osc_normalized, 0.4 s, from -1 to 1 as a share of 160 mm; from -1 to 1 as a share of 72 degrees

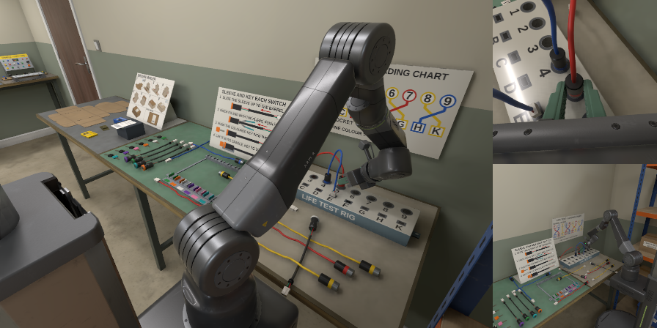R 657 -21 82, 33 65 -69, 91 -42 4, 22. Base. Camera -144 -256 605, 65 56 -51, 64 -76 -2

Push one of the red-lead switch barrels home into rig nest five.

[0.002, 0.002, -0.057, 0.000, 0.000, 0.000, 1.00, 0.000, 0.000, 0.000]
